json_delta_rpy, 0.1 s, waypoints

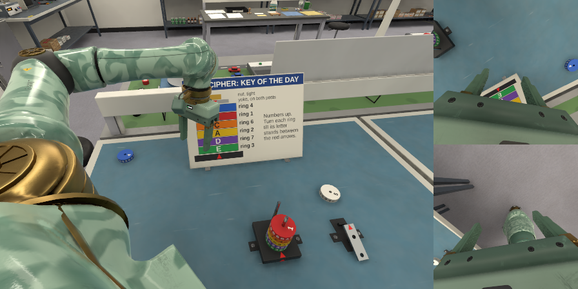R 339 -423 187, 0 0 -100, -84 -54 0, 110. L 363 417 195, -16 -4 -99, -22 98 -1, 70. Base. Head 48 42. Camera 119 62 571, 50 54 -67, 74 -68 0

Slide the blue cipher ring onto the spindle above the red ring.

{"right": {"position": {"x": 0.8, "y": 0.3, "z": 0.0}, "rotation": {"roll": -0.1, "pitch": 0.0, "yaw": 0.0}}, "left": {"position": {"x": -26.6, "y": 98.3, "z": -19.6}, "rotation": {"roll": 1.0, "pitch": -3.0, "yaw": 31.5}}, "base": {"forward": 0.1, "left": -0.3, "turn_left": 0.0}, "head": {"pan": -0.6, "tilt": 0.4}}
